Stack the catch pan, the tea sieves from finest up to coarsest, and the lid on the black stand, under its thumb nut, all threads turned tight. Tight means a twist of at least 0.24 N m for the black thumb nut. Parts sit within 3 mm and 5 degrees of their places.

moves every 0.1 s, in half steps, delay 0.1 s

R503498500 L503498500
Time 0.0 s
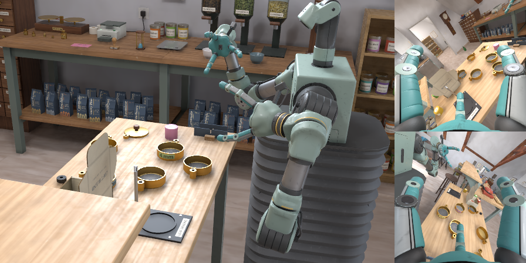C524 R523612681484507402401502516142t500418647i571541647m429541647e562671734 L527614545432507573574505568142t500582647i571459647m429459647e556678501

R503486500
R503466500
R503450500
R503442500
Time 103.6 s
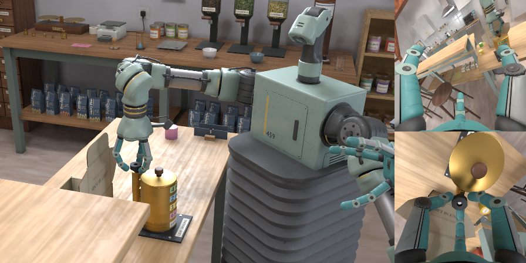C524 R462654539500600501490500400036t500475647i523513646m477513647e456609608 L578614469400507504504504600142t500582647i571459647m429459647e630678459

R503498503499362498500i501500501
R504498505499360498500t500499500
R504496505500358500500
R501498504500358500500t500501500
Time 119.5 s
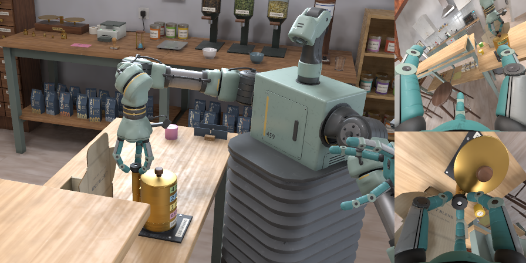C524 R462655539500600500517500401037t500473647i523513647m478513647e456607608 L578614469400507504504504600142t500582647i571459647m429459647e630678458

R503498503500360500500i501501500
R501498504500360500500m499501500
R501498504500360500500
R501498504500360500500
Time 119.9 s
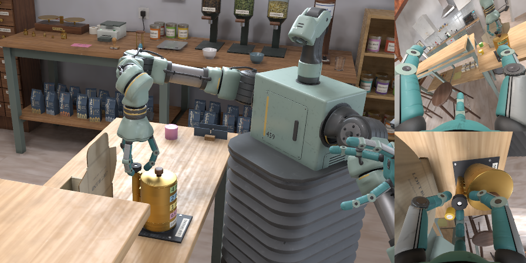C524 R462655539500600501579500439039t500473647i524514647m476513647e457603609 L578614469400507504504504600142t500582647i571459647m429459647e630678458

R501498504500360500500
R501498504500360500500
R500496503500360500500
R501496504500362500500
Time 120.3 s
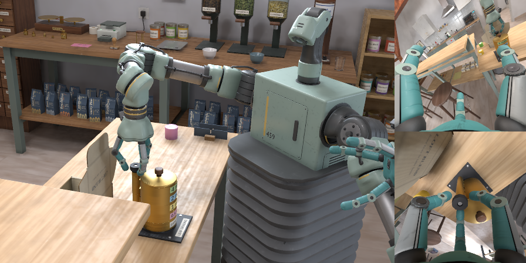C524 R462655539500600501598500520039t500473647i524514647m476514647e458599610 L578614469400507504504504600142t500582647i571459647m429459647e630678458

R500498503500362500500
R500498503500362500500
R500498503500360500500
R500496503500360500500
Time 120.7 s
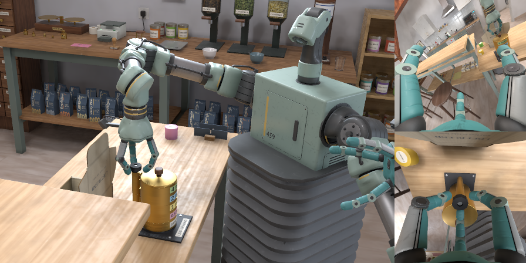C524 R462655539499600500550500586039t500473647i524514647m476514647e459595610 L578614469400507504504504600142t500582647i571459647m429459647e630678458

R501498504499360498500
R500498503500360500500
R500498503500360500500
R500498503500360500500
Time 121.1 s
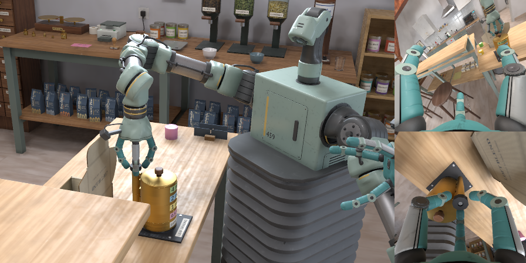C524 R462655539499600500468500595039t500473647i524514647m476514647e460592610 L578614469400507504504504600142t500582647i571459647m429459647e630678458

R500496503500362500500
R500498503500362500500
R500498503500360500500
R500498503500360500500
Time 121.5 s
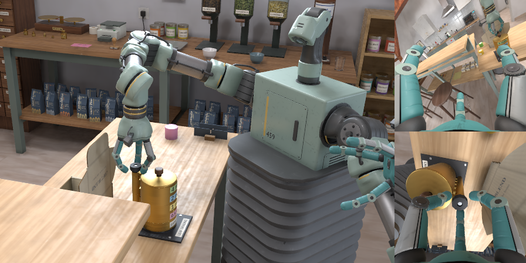C524 R462655539499600500408500539039t500473647i524514647m476514647e461590610 L578614469400507504504504600142t500582647i571459647m429459647e630678458

R500496503500360500500
R501498502500360500500
R501498502500360500500
R501498502500368500500
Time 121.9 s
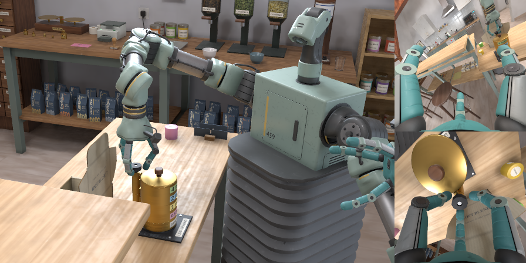C524 R462655539500600500410500456039t500473647i524514647m476514647e461588610 L578614469400507504504504600142t500582647i571459647m429459647e630678458

R501498502500408500500
hold
hold
R500496503500498500500
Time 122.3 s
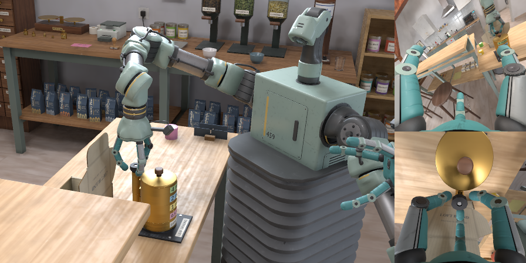C524 R462655539500600500443500418039t500473647i524514647m476514647e462588609 L578614469400507504504504600142t500582647i571459647m429459647e630678458

hold
hold
R503498503500502500500t500506500i496497500m504498500
Ri495497500m504497500
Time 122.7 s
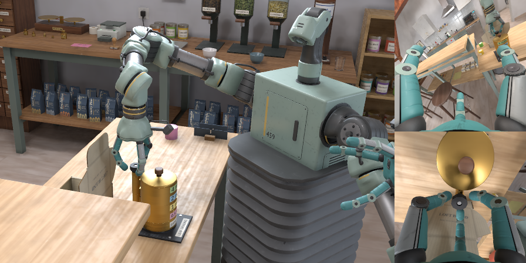C524 R462655539500600500444500417039t500473647i524514647m476514647e462587609 L578614469400507504504504600142t500582647i571459647m429459647e630678458

R503498503500504500500t500506500i495497500m504497500
R500498503500506500500t500501499i495497500m504497500
R500498503500512500500i495497500m505498500
R500498503500526500500i495497500m501500500
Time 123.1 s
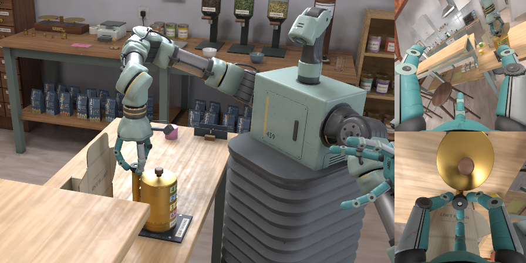C524 R462655539500600500441500419029t500476647i519511647m481511647e462588609 L579614469400507504504504600142t500582647i571459647m429459647e630678458

R500498503500562500500t500507498i495498497m504498498
R501500504500602500500t500511496i490496494m509494495
R500500506500628500500
R500498506498638501500m509493495
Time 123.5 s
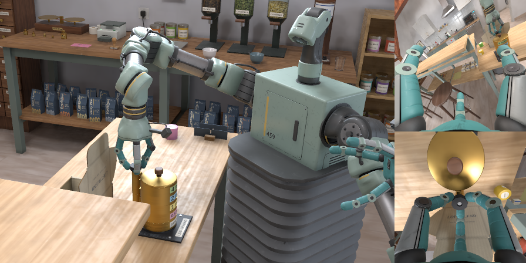C524 R462655539500600500414500450026t500478647i518509646m482511647e461589609 L579614469400507504504504600142t500582647i571459647m429459647e630678458

R500498503498640501500t500510497i489496495m509492495
R501498504498640501500
R501498504500640500500t500511496i487495494m510491494
R501498504500640500500i486494494m511490494
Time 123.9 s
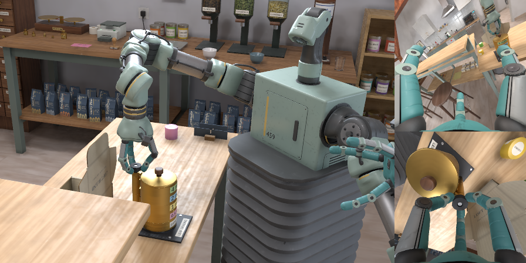C524 R462655539500600500405500531026t500479647i518509646m482511646e461591610 L579614469400507504504504600142t500582647i571459647m429459647e630678458

R501498504500640500500t500510496i487495494m510490494
R502498506498640501500t500511496i486494494m511489494
R502498506498640501500t500512495i486494493m512489493
R504498505500640500500t500511496i487495494m511490494
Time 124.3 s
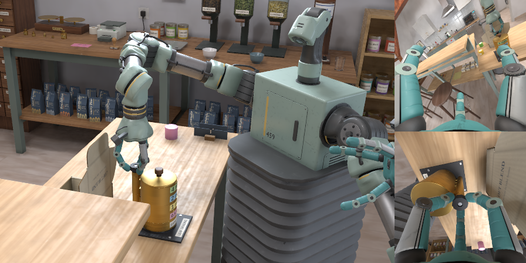C524 R462655539500600500461500592025t500479647i517509646m482511646e460593610 L578614469400507504504504600142t500582647i571459647m429459647e630678458

R503498503500640500500t500512495i486494493m512489493
R504498502500640500500
R504498502500640500500
R504498502500640500500
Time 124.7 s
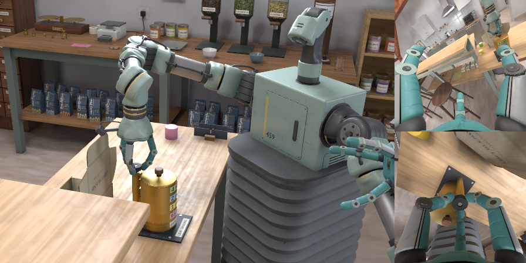C524 R462655540499600500544500590025t500479647i517509646m482511646e459596610 L578614469400507504504504600142t500582647i571459647m429459647e630678458

R504498502500640500500
R503498500500636500500
R503498500500610500500
R503498500500578500500
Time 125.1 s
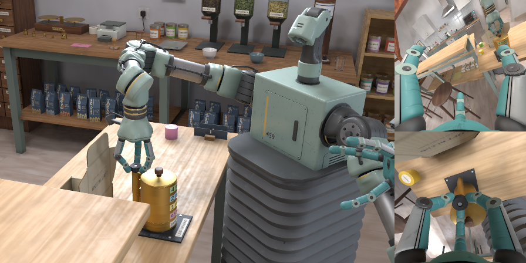C524 R462655540500600500598500520025t500479647i517509646m482511646e458599610 L578614469400507504504504600142t500582647i571459647m429459647e630678458

R503498500500556500500
R503498500500548500500
R503498500499546498500i485495493m511488493
R503498500499546498500
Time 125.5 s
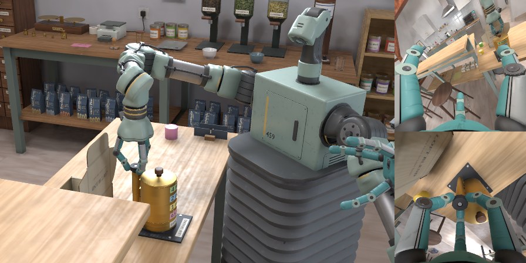C524 R462655540499600500600501491025t500479647i517509646m482511646e458600610 L578614469400507504504504600142t500582647i571459647m429459647e630678458

R503498500500546500500
R502498499500546500500
R502498499500546500500
R502498499499546498500
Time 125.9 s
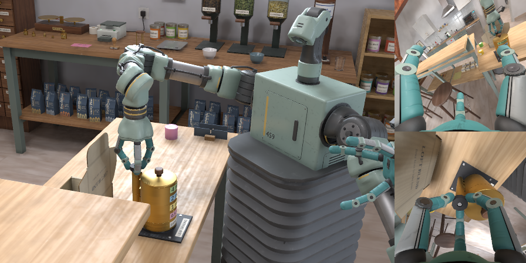C524 R462655540500600500593500463025t500478647i517510646m482510646e457602609 L578614469400507504504504600142t500582647i571459647m429459647e630678458

R502498499500546500500
R502498499500550500500
R502498499500576500500
R500498500500606500500
